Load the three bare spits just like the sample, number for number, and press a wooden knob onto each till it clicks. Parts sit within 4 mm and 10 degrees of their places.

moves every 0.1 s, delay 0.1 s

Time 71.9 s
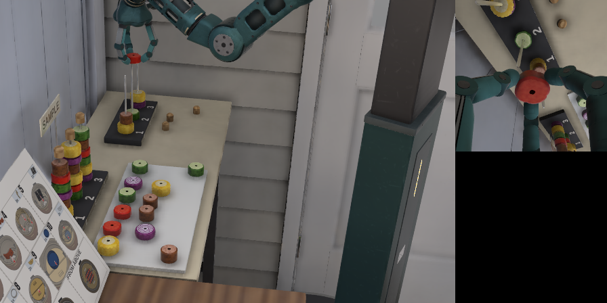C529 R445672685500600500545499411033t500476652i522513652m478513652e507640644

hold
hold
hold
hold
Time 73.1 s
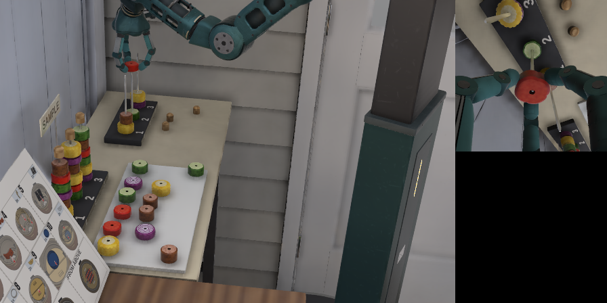C529 R444682687500600500544500410034t500476652i522513652m477513652e509642644

R502525500501500513500
R503525500502500517500i497498499
R503525500502500518500
R503525499502500518500
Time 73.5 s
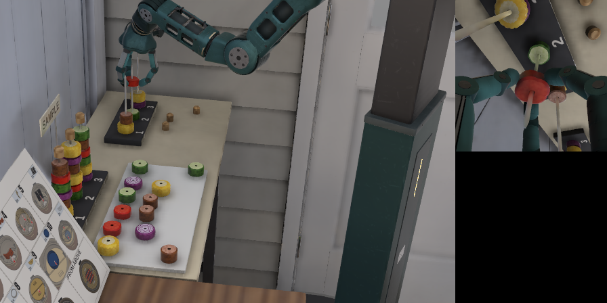C529 R444692687478598502543511410034t500476653i522513652m477513652e521651640

R503526500501500518500
R503527500501500516500
R503526499501500512500
R502522499501500507500
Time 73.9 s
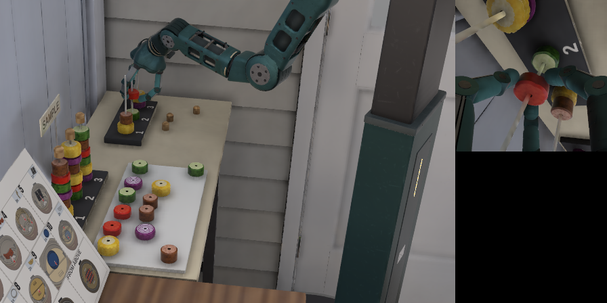C529 R445702687457590503539521410034t500476653i522513651m477514652e533657636

R501517500
R500510500
hold
hold
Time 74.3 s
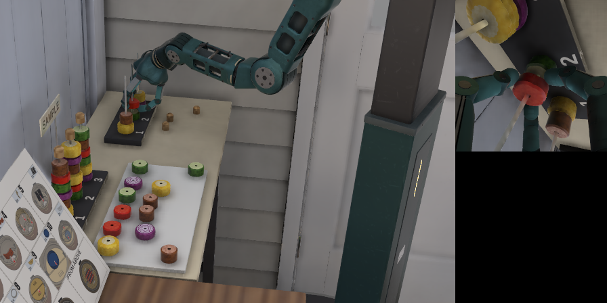C529 R445707687455589503539522411035t500476653i522513651m477514652e534658635

hold
Rt500502499i499500500m502498499
R501499500t500501500m501500500
Rt500499500i501500500m499501500
R501499500t500498500i501501500m498501500
R502497500t500497500i502501500m498501500
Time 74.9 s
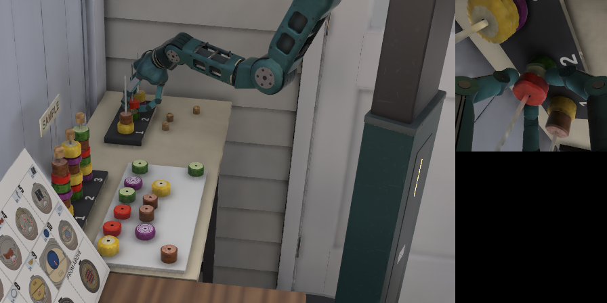C529 R445707687455589503539522411037t500475653i523513652m475514653e534658635

R502494499t500497500i503502500m498501500
R502485499t500490500i508505500m493504500
R502474499500500499500m495503500
R500459500499500495500i504503501
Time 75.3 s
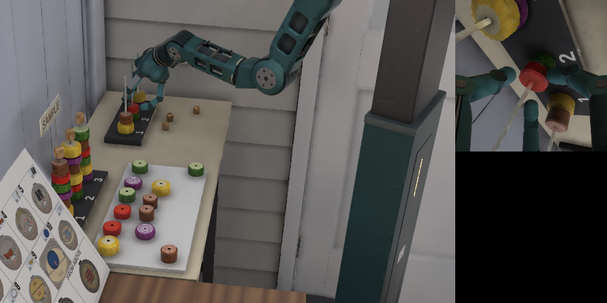C529 R446703686455589503539523411049t500468653i528516652m471517653e535658635

R498448500499500490500
R497443500499500487500t500500499
R498445497499499486500
R500453486498499486500
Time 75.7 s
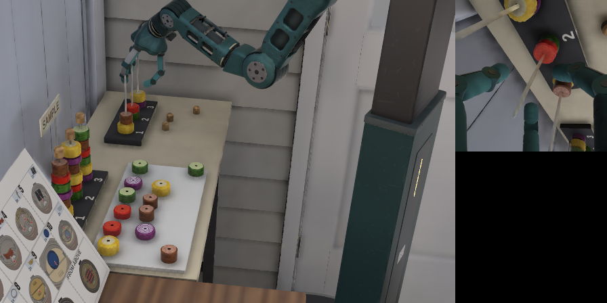C529 R446682686468595503541516410055t500464653i531518653m469518653e523653640

R504465471498500486500
R507482457499500486500
R508497449499500487500
R508509446499500487500
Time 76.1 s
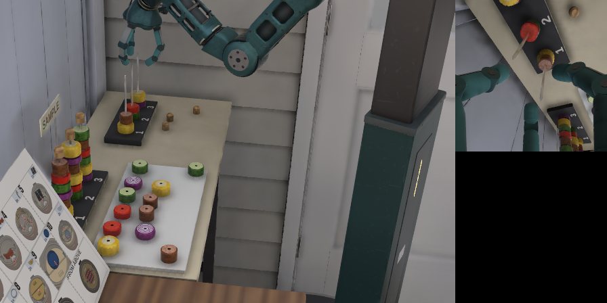C529 R448670673487599501544507410055t500464652i531518653m469518653e516649635

R508516447499500488500
R508522449499499493500
R509526451
R509530453
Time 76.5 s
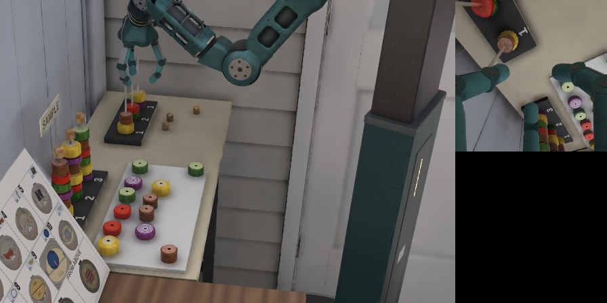C529 R453677651500600501545501411055t500464652i531518653m469518653e519653625

R507532454
R505536457
R504539460
R503542463
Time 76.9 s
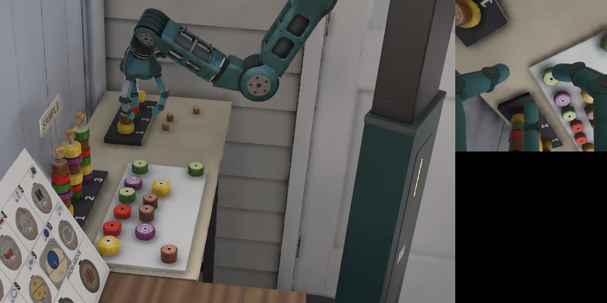C529 R456691633500600501545501411055t500464652i531518653m469518653e527657617

R502542468
R500536476
R499527485
R499514493
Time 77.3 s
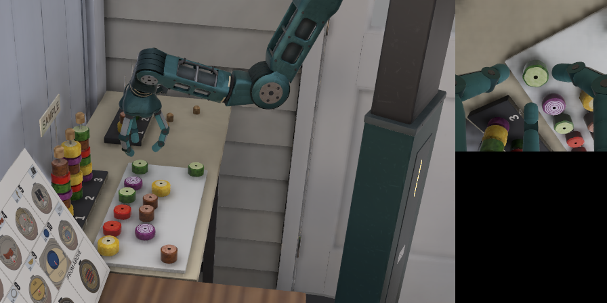C529 R456707620500600501545501411055t500464652i531518653m469518653e529658614

hold
R500500500
hold
R500501500t500502501i497498500m503498500
R500508500t500504501i495497500m505497500
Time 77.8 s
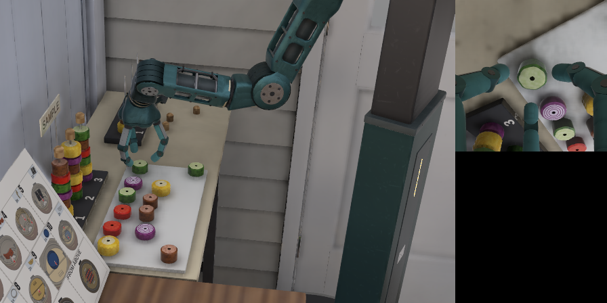C529 R456710619500600500545501411054t500464652i531518653m469518653e529658614

R500516500t500505500
R500517500t500506500i495497500m505497500
R500514500t500506500i495497500m505497500
R500507500t500506500i495497500m505497500
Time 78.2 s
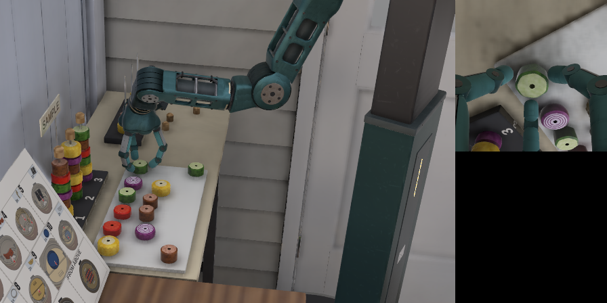C529 R456715619500600500545500411042t500470653i525514653m475515653e530658614

Rt500506500i495497500m505497500
R500500500t500506500i499499500m502499500
Rt500503499i496497498m505497498
Rt500505497i491495496m509495496
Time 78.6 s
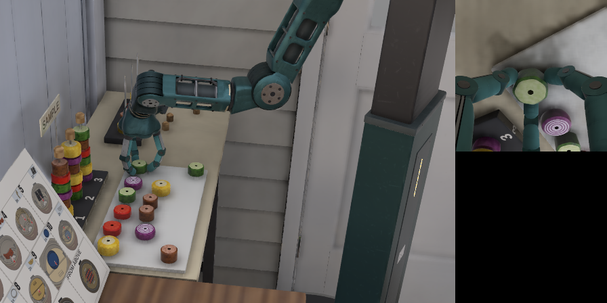C529 R456716619499600500545500411035t500475654i522513653m477513654e530658614

hold
R500498500t500504498i493496497m507496497
R500488500
R500477501m507496497
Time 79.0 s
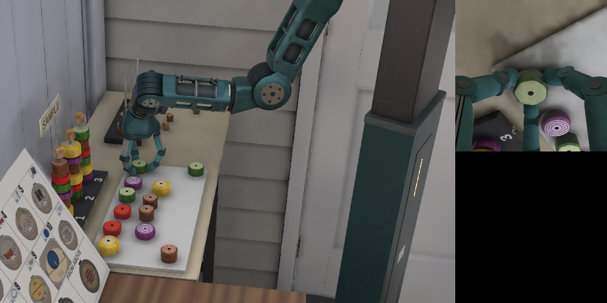C529 R456716619500600500545500411033t500475652i521512652m478513653e530658614

R499463505
R499455512
R498453521t500505498m508496496
R497457530i493497497
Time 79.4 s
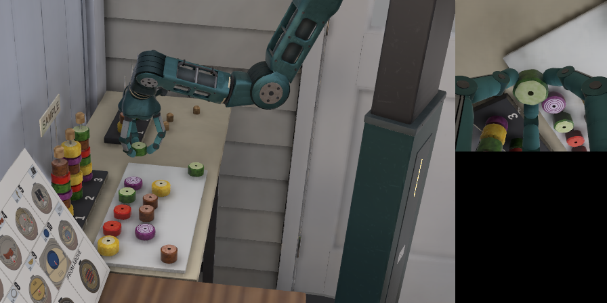C529 R456700623499600500545501411033t500475652i521512652m478513653e528657615

R496461537500500499500i493497497m508496497
R496465541i493497497
R495469544
R495472546
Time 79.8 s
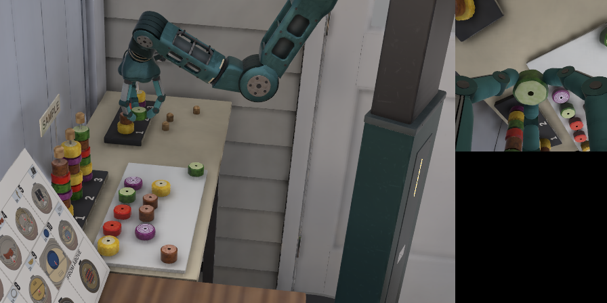C529 R454684638500600500545500411033t500476652i521512652m478513652e521654621

R495476548
R495478549
R495482550
R495484551
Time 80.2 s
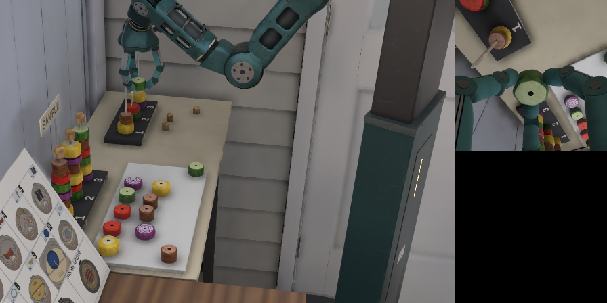C529 R452674658500600500545500411033t500476652i521512652m478513652e514649631

R495487552
R494490553i493497498
R494494553i493497498
R495498553i492497498
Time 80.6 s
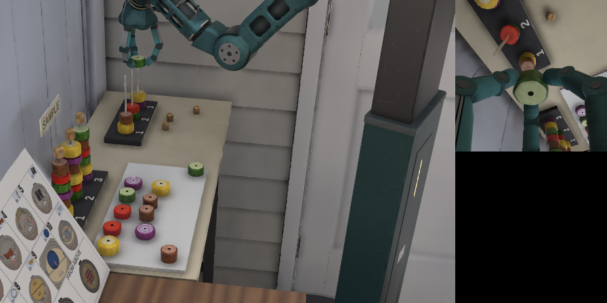C529 R449670680500600500545499411033t500476652i521512652m478513652e509642643

R495502552i492497497m508496497
R495505550i492497497m508496497
R496506540t500504499i492497497m508496497
R497506527i492498497m508496497
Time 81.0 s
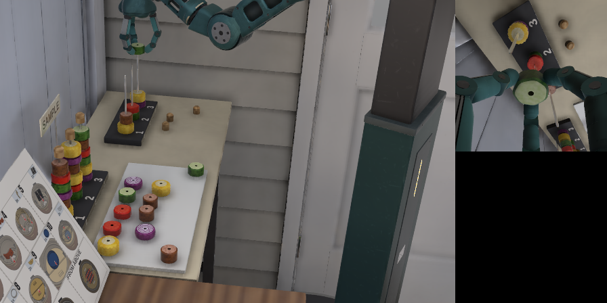C529 R447671701501600500545499411033t500476652i521512653m478513652e507635654

R498504513i492498497m508496497
Ri492498497m509496497
Ri492498497m509496497
Ri492498497m508496497
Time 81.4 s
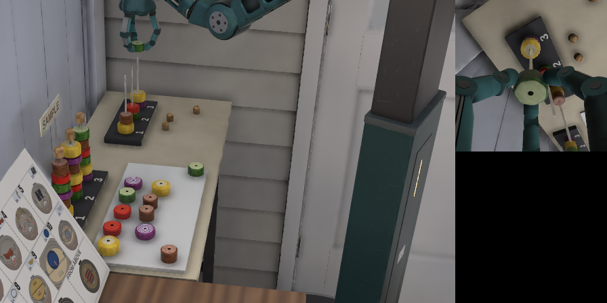C529 R446672707500600500545500411033t500475652i521512652m478513652e506633656

R500501500i492498497m508496497
R500504501i492498497m508496497
R501507500i492498497m508496497
R501509500i492498497m508496497
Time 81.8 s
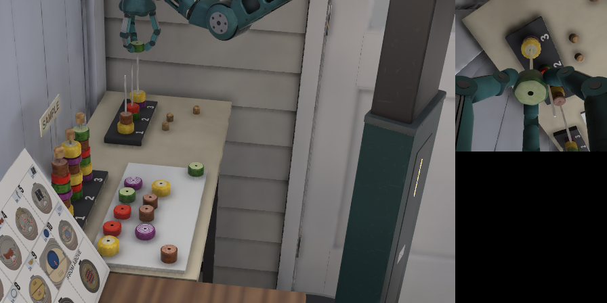C529 R446673707500600500545500411033t500475652i521512652m478513652e507634655

R500511500i492498497m508496497
R500517500i492498497m508496497
R500525500i492498497m508496497
R500532500i492498497m508496497
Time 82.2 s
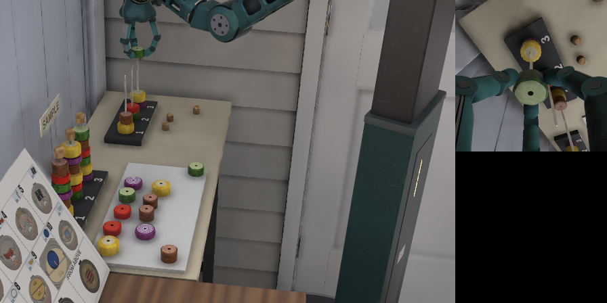C529 R446679707500600500545500411033t500475652i521512652m478513652e508635655

R500536500i492498497m508496497
R500536499i492498497m508496497
R500533499i492498497m508496497
R500525500i492498497m508496497
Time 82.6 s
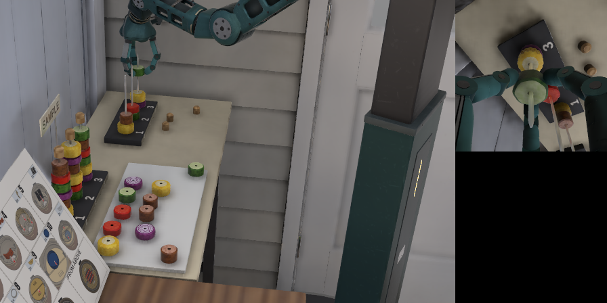C529 R446694707500600500545500411033t500475652i521512652m478513652e509636654

R500517500i492498497m508496497
R500508500i492498497m508496497
Ri492498497m508496497
Ri492498497m508496497
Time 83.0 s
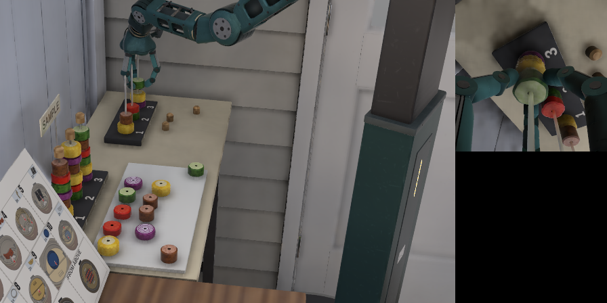C529 R446700707500600500545500411033t500475652i521512652m478513652e508636654

Ri492498497m508496497
Rt500503499i494499498m506497498
Rt500501499i498500499m502499499
R500501500t500499500i501500500m499500500
Rt500499500m499501500
R499497500t500498500i501501500m499501500
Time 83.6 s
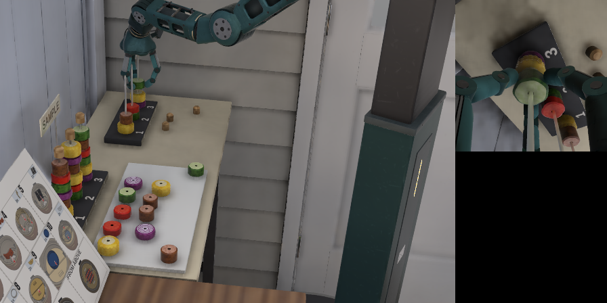C529 R446700706500600500545500411035t500474652i522513652m477513653e508636654

R499486500t500497500i502501500m498501500
R499474500t500494500i506503500m495503500
R500460500t500490500i510506500m491505500
R500450499
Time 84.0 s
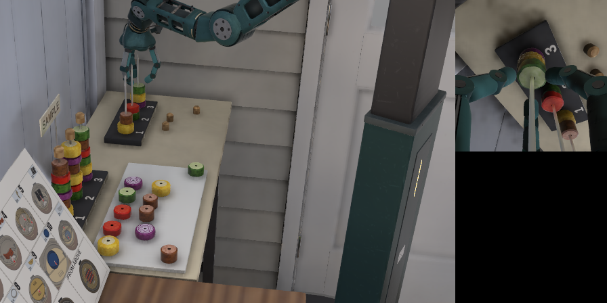C529 R446693706500600500545500411044t500470652i526515653m473515653e509637654

R500448495500499500500
R501453487t500498500
R504465471
R505478455499499499500
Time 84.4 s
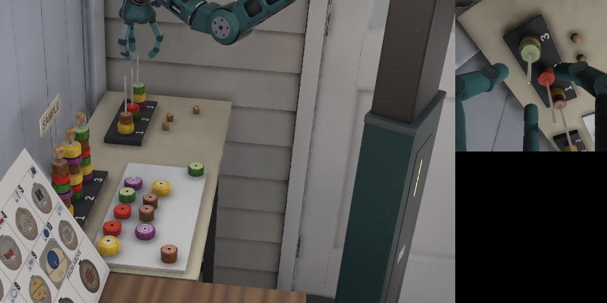C529 R446672703499600501546501411059t500463652i533519653m467519653e507637652

R506491445
R506498443500499499500
R507504443500499499500
R507507444
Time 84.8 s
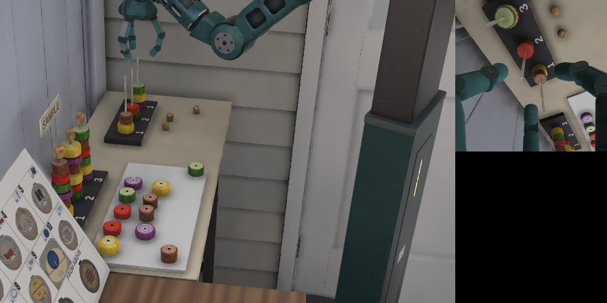C529 R449669681500600501547501412059t500462652i533519653m467519653e511644640

R506509445499498500500
R506510445
R507512445
R507513445499499499500
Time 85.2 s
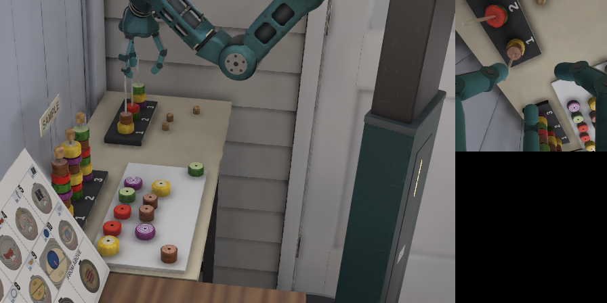C529 R452672658499600501549501413059t500462652i533519653m467519653e516651628

R506514445499498499500
R506514445500498500500
R506515446500498500500
R507516447
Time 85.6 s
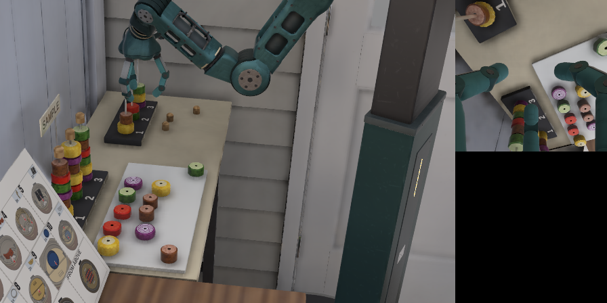C529 R455678635500600501551501414059t500462652i533519653m467519653e522654618

R507517447499498499500
R506517447499498500500
R506518447499498500500
R506518447
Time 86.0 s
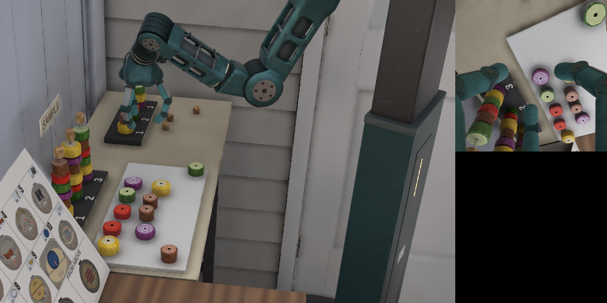C529 R458685612500600500553500415059t500462652i533519653m467519653e526656610

R506518447500498500500
R506519447500498500500
R506520447
R506520448499499500500
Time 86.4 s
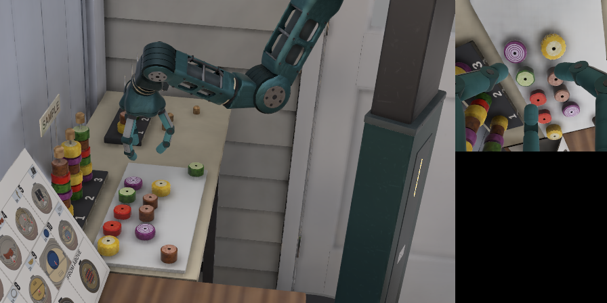C529 R461693590500600501555501416059t500462652i533519653m467519653e527655602

R506520449499498500500
R506521448
R506521449499499500500
R506521451499499500500
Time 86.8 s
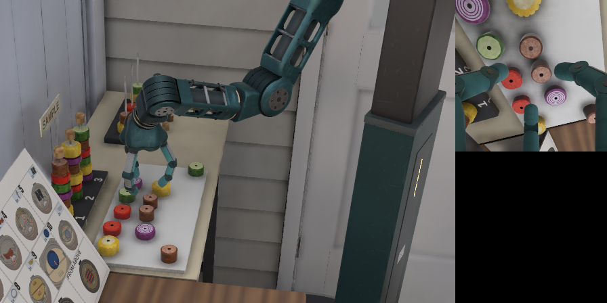C529 R464702568500600501556501417059t500462652i533519653m467519653e526652592

R505517460
R503512472
R501506486
hold
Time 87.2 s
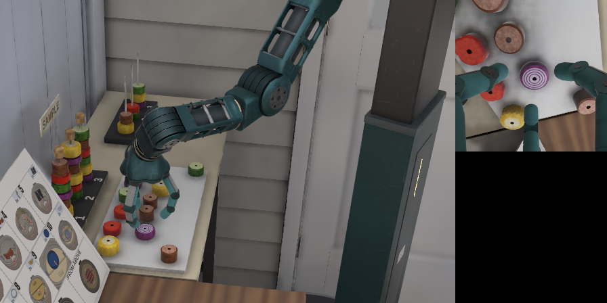C529 R466708553500600500557500418059t500462652i533519653m467519653e524647584

hold
hold
hold
hold
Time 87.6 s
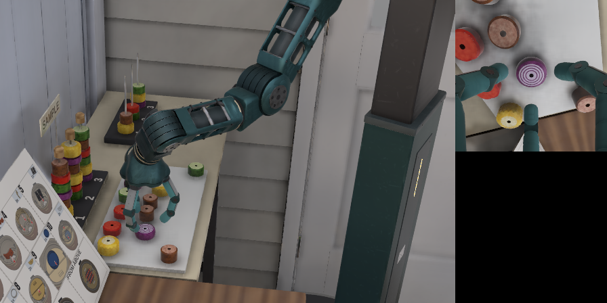C529 R466709553500600500557500418059t500462652i533519653m467519653e524647584

R500510500t500505500i495497500m505497500
R500520500
R500522500t500505500m505497500
R500517500t500505500i495497500m505497500
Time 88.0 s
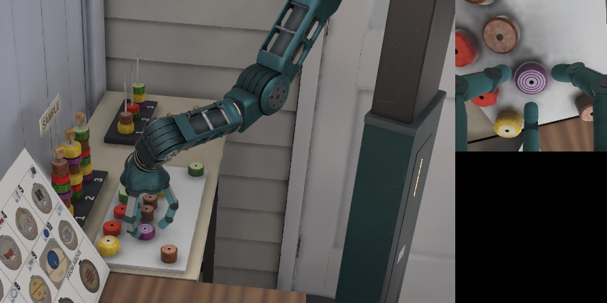C529 R466715553500600500557500418049t500467652i529517653m471517653e524647584

R500510500t500505500i495497500m505497500
Rt500505500m505497500
Rt500505500i495497500m505497500
Rt500502500m505497500
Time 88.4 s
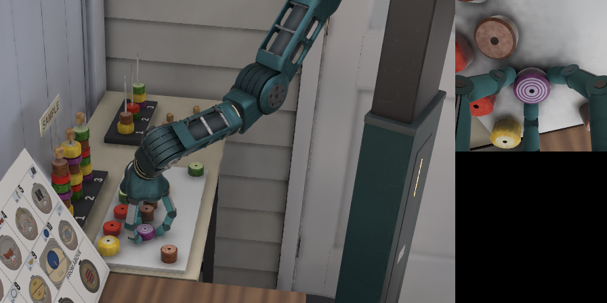C529 R466717553500600500557500418039t500473653i525514653m476514653e523646583

Rt500502499i496498498m504498498
Rt500506497i493496496m508495496
R501500501i493496497
R501488501t500505498m507496497
R500475502
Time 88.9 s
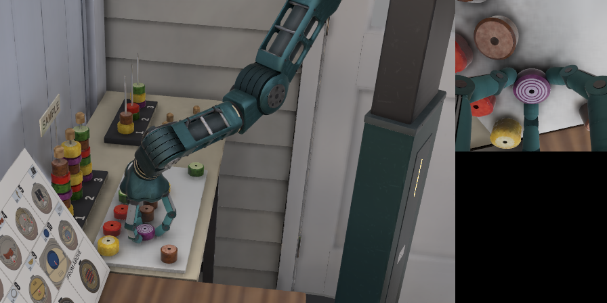C529 R466717553500600500557500418037t500473652i524514652m477513652e524647584

R498462511
R496457523
R493460535
R491466545
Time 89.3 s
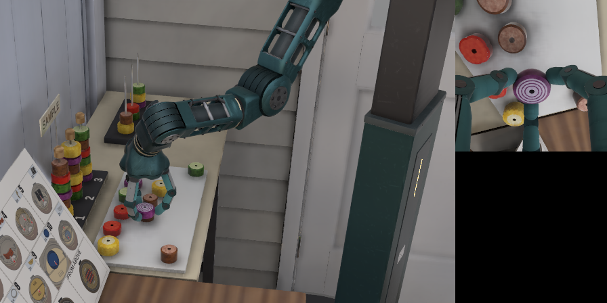C529 R465701559500600500557500418037t500473652i524514652m477513652e525650589

R490472551
R489476553
R489480554
R489481554
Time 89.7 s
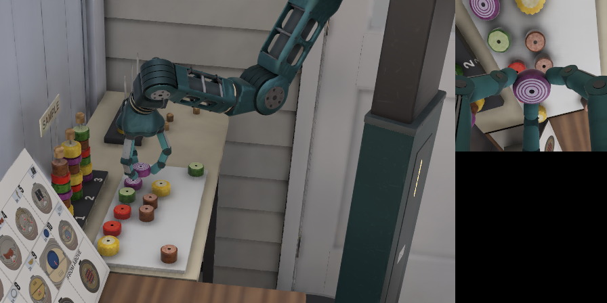C529 R460690580500600499557499418037t500473652i524514652m477513652e524653599

R489483554
R489484554
R489485555
R489485555
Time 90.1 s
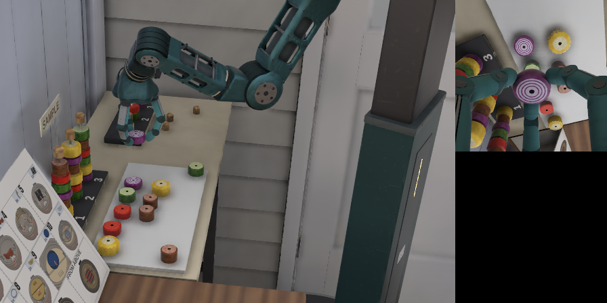C529 R456683603500600499557499418037t500473652i524514652m477513652e522654608

R489486555501501500500
R489487555
R489489556
R489490556
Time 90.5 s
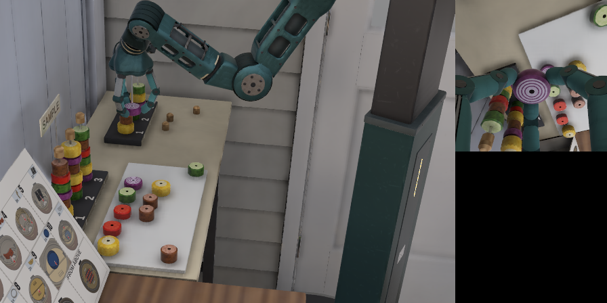C529 R451677626500600500556499417037t500473652i524514652m477513652e517652617

R489490556
R489491556
R489492556
R490494554
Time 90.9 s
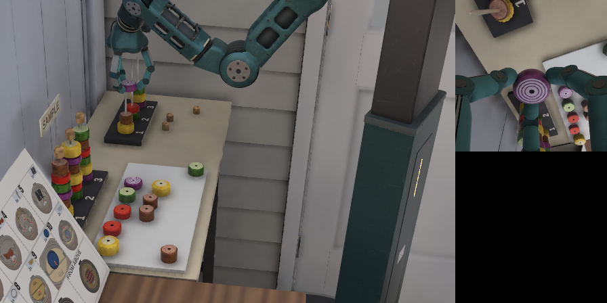C529 R446673650501600500556499417037t500473652i524514652m477513652e511648628

R492497544
R494500531
R497501516
hold
